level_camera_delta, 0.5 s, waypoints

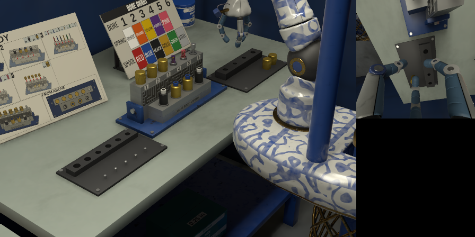R 185 780 1796, -1 100 0, -17 0 99, 41, tips 0 -29 147, 25 14 147, -25 14 147. Base. Camera 938, 0 52 86, 100 1 0

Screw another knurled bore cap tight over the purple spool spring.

R592536565501424499500t500500500i500500500m499500500 B500500500
